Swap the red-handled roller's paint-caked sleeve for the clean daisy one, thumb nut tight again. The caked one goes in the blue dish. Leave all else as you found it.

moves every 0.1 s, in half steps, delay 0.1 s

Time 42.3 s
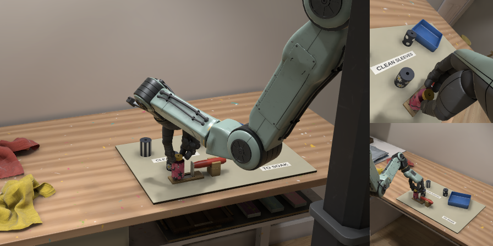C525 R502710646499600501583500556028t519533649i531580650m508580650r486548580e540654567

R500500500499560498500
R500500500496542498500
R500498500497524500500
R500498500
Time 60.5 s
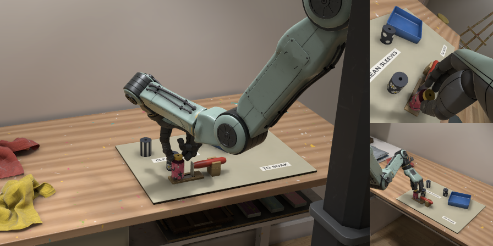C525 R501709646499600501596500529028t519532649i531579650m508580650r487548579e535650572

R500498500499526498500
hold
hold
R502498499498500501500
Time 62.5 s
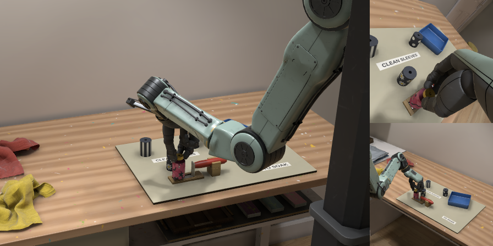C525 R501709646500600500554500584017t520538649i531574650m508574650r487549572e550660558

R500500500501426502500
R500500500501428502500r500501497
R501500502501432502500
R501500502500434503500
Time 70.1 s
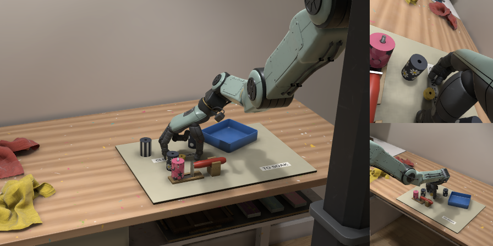C525 R505724677500600500401500511069t520514649i530603649m508602649r487548579e557639600

R498452494m500496500
R500440487500502500500
R499436477500504500500
R497442463500504500500
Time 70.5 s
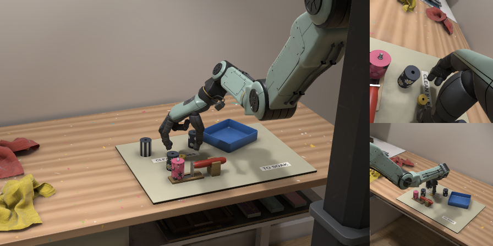C525 R504713674500600501401499513065t520514649i530598650m508598650r487548579e559645593

R495448454499504498500
R493456440497506500500
R493466424498506501500
R494480416500506500500
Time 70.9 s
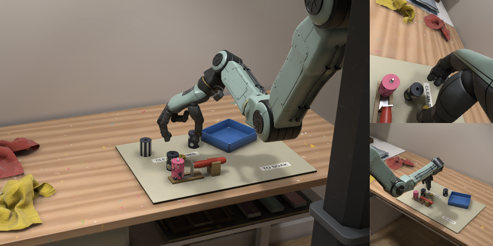C525 R503702659499600501402499517065t520514649i530598650m508598650r487548579e561654579

R494492416499506498500
R494506431497506500500
R495516457497506500500
R496516480498506501500
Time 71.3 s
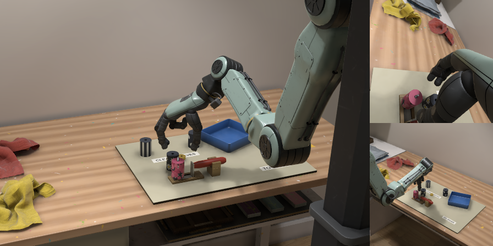C525 R502703647500600500402500522065t520514649i530598650m508598650r487548579e563660566

R499512493
R500506497
hold
hold
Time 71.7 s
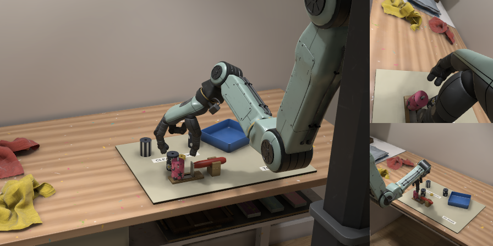C525 R501704646499600500403499523065t520514649i530598650m508598650r487548579e564661564

R500508500t500501500i500498500m500498500
R500516500t500504500i500495500m500495500
R498524501t500504500
R498530501t500504500i500495500m500495500
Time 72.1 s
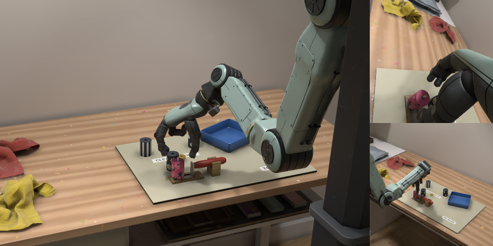C525 R501708646499600500403499523058t520517649i530594650m508594650r487548579e564661564

R500532500t500504500i500495500m500495500
R499530498t500504500i500495500m500496500
R500522500t500504500i500495500m500496500
R500516500t500504500i500495500m500496500
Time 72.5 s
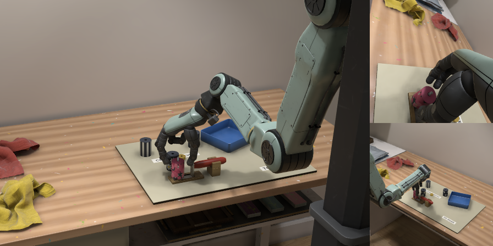C525 R501714646499600500403499523047t520522649i530588650m508589650r487548579e564661564

R500510500t500504500i500495500m500496500
R500506500t500504500i500495500m500496500
Rt499504500i500495500m500496500
Rt499504500i500495500m500496500
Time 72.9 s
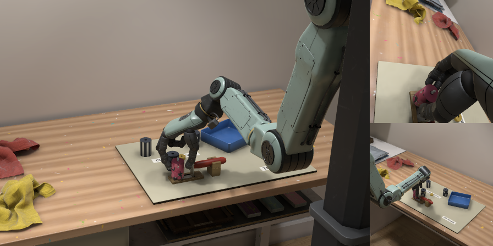C525 R501716646499600500403499523035t519527649i530581650m508583650r487548579e564661564

Rt500504500i500495500m500496500
Rt500505500i500494500m500496500
R499500498t500499500i500500499m500496500
R497500497t500499500m500496500
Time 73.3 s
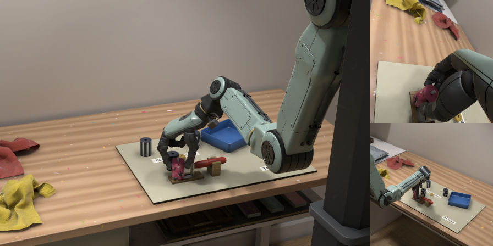C525 R501716646499600500403499523031t519528649i531578650m508578650r487548579e564661564

R497498497t501502499i500498499m500501500
R497496500t501508499i500495500m500500499
R497494500t501512498i499494500m500498499r500500497
R499490498t501509498i499496499r500500496
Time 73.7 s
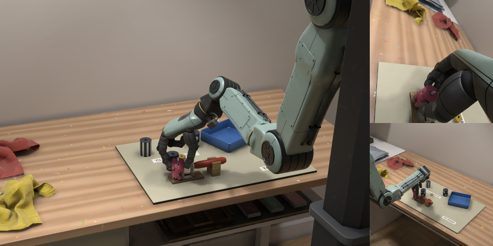C525 R501715645499600500403499523030t519529649i531578650m508578649r487548579e564661563

R500486500i499495498
R500486500t501509498i499494498m500497499r500500497
R500488500r500500497
R500488500r500500497
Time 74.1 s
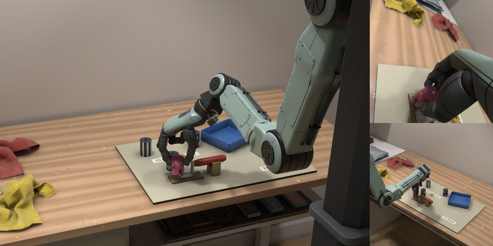C525 R501712645499600500403499523029t519529648i531578650m508578649r487548574e564661563

R500488500t502511499i499494499m500497499r500501497
R500488500t502512498i499493499m500496499r500501497
R500488500r500501497
R500488500i499492498r500501497
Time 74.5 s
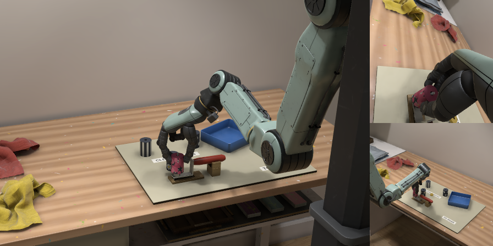C525 R501710645499600500403499523029t519530649i531578650m508578650r487549570e564661564

R499488498r500501498
R499488498r500502499
R500488500
R500488500
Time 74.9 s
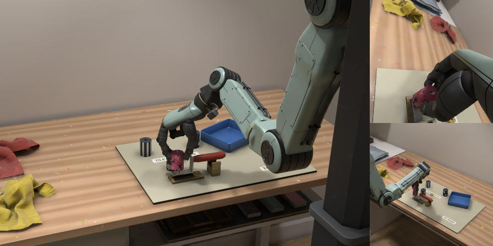C525 R500708645499600500403499523029t519530649i531577650m508578650r487551568e564661564

R498488501
R497488500
R499488498
R499488498
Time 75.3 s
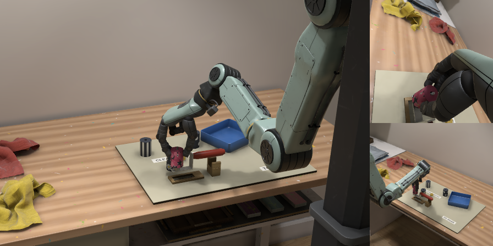C525 R500705645499600500403499523029t519530649i531577650m508578650r487552568e563661564

R500490500
R500488500
R500488500
R499488498
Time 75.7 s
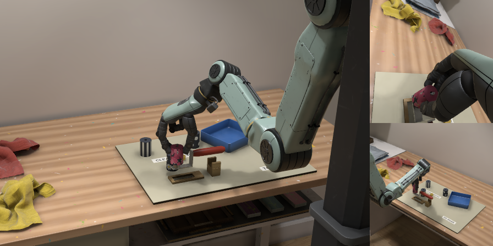C525 R500703645499600500403499523029t519530649i531577650m508578650r487552568e563661565

R499488498
R500488500
R500490500
R500488500499502498500
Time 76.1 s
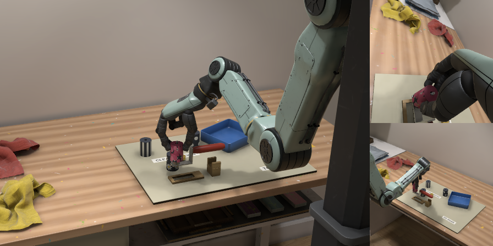C525 R500700645499600500403499523029t519530649i531577650m508578650r487552568e563661565

R500486500
R500484500502500499500
R500486500
R499490498
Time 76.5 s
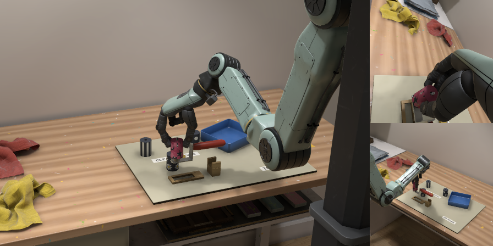C525 R500697645500600500403500524029t519530649i531577650m508578650r487552568e563660565

R500494500
hold
hold
hold
R500502500
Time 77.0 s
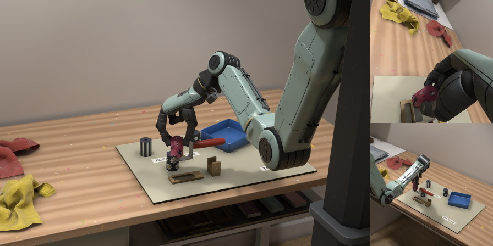C525 R500697645500600500403500524029t519530649i531577650m508578650r487552568e563660565

R502508499502502499500
R503516500504502499500
R503522500504502499500
R503528500504504499500
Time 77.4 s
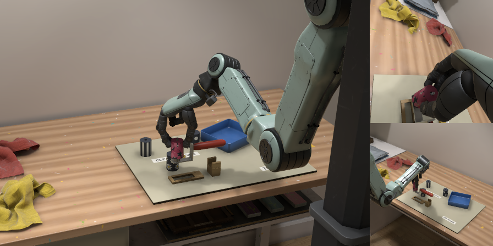C525 R500700645500600502403500525029t519530649i531577650m508578650r487552568e563661564

R504530502506504498500
R504530502
R503526500
R500520500502502499500
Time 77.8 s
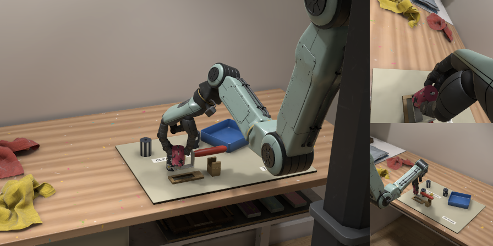C525 R501706646502600505404500527029t519530649i531577650m508578650r487552568e564662561

R500514500
R500508500
hold
R500500500
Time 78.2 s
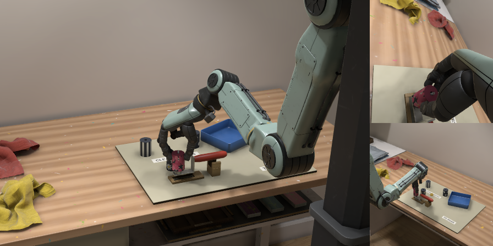C525 R501709646502600505404501527029t519530649i531577650m508578650r487552568e564662561

hold
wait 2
R500502500502500499500
R500506500503500500500
R502508499t503512497i499491497m500496498r500500499
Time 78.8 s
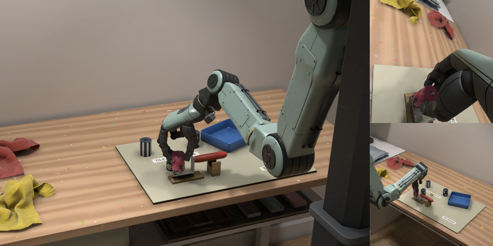C525 R501710646502600506404501527029t519530649i531577650m508578650r487552568e564662560

R502510499
R500510500
R500510500
R500508500502502499500
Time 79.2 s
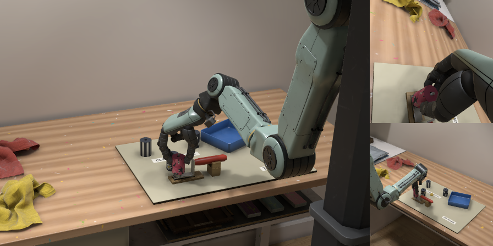C525 R501712646502600506404500527028t519529649i531577650m508577649r487552567e564662560

R500506500
R500506500500500500500
R500508500
R500506500
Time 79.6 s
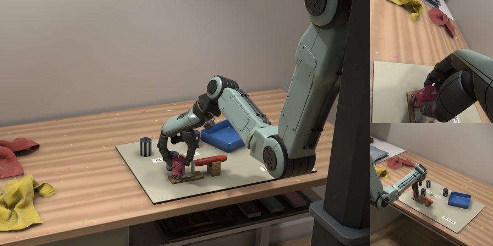C525 R501714646502600507404500528028t519529649i531577650m508577649r487552567e564662560

R502506499
hold
hold
R500502500
R500498500
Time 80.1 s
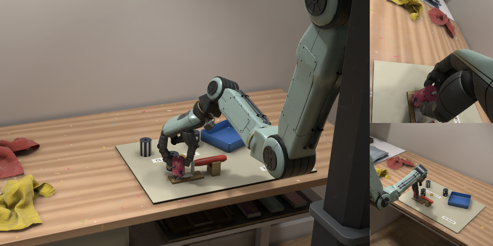C525 R501714646502600507404500528028t519529649i531577650m508577649r487552567e564662560

R500498500500498500500
R498498501
R500498503500498500500
hold
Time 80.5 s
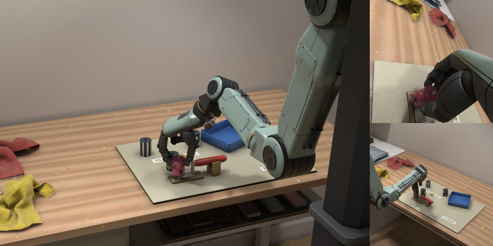C525 R501714646502600507404500527028t520529649i531577650m508577649r487552567e564662560

R500500500
R499504498
hold
hold
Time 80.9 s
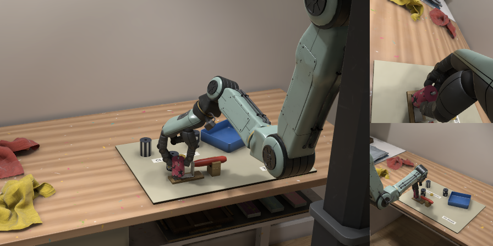C525 R501714646502600506404500527028t520529649i531577650m508577649r487552567e564662560

hold
R501500502
R502502499
R502504499
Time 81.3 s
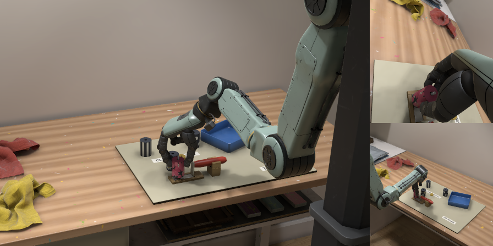C525 R501715646502600506404500527028t520529649i531577650m508577649r487552567e564662560

R502504499t501512498m500497499
hold
R500502500
hold
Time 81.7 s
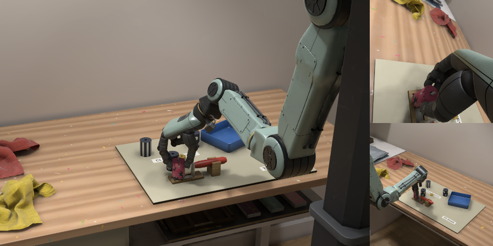C525 R501715646502600507404500527028t519529649i531576650m508577649r487552567e564662560

hold
Rt502509499i499494499m500498500
Rt501503500i500498500m500499500
Rt500499500i500501500m500501500
hold
Ri500501500m500501500
Rt500499500i500501500m500501500
Rt500497500i500503500m500503500
Rt500495500i500508500m500507500r500499504
Rt501498500r500498506
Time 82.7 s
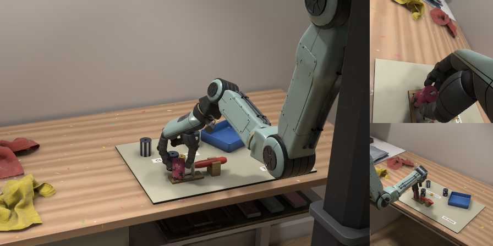C525 R501715646502600507404500527036t519525649i531580650m508580649r487552567e564662560

Rt501501500i499504500m500504500r500499506
Rr500499507
R500500500498500501500m500501500r500499506
R502500499496498501500r500499505
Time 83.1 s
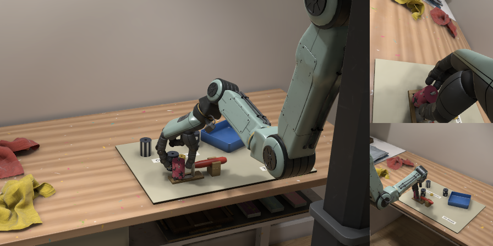C525 R501715646502600506404500527041t519525649i531586650m508586649r487549576e564662560

R503498500496494501500t500501500
R501498502496488501500
R500500500493478501500
R500500500493472501500
